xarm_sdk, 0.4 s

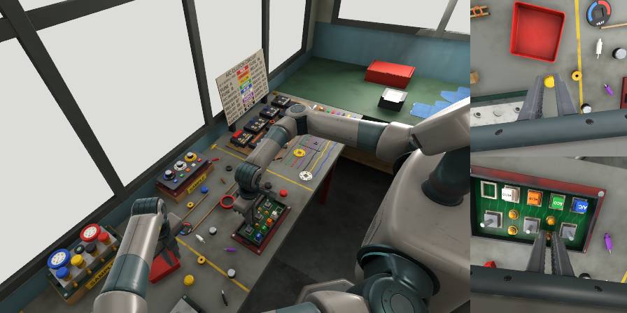R 502 34 36, 1 0 -100, -1 100 0, 10. L 598 328 114, 0 0 -100, 0 -100 0, 20. Camera 166 483 907, 47 -56 -69, -81 -59 -7
right.set_servo_cartesian([502.1, 33.6, 35.8, 179.8, 0.3, -179.3])
right.set_gripper_position(66)
left.set_servo_cartesian([597.6, 327.5, 113.8, 179.8, -0.1, -0.2])
left.set_gripper_position(133)

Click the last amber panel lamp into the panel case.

right.set_servo_cartesian([501.3, 32.7, 19.9, 179.9, 0.0, -179.3])
right.set_gripper_position(2)
left.set_servo_cartesian([598.4, 327.5, 113.2, 179.9, 0.0, -0.2])
